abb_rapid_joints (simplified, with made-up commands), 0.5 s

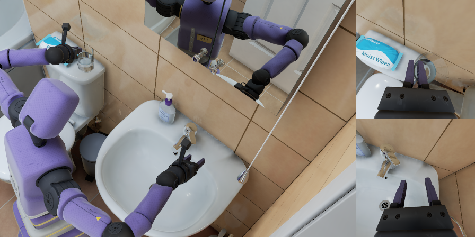R joints -21 117 29 108 -95 21 3, 491 -228 295, 81 29 -51, 51 -77 38, 39. L joints 94 106 -81 128 -134 68 74, 347 426 233, 62 48 -62, 65 -75 7, 7. Torso joints 237. Camera 42 -630 1494, 34 40 -85, 86 -50 11
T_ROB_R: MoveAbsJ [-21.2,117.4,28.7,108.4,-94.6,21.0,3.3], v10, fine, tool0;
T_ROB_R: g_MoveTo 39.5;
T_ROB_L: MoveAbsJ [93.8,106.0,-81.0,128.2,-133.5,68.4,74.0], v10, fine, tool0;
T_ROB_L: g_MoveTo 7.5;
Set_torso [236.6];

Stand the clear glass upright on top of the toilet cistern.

T_ROB_R: MoveAbsJ [-21.3,117.5,28.7,108.4,-94.8,21.0,3.4], v10, fine, tool0;
T_ROB_L: MoveAbsJ [90.4,108.4,-91.4,121.7,-142.4,55.1,78.4], v150, fine, tool0;
T_ROB_L: g_MoveTo 0.0;
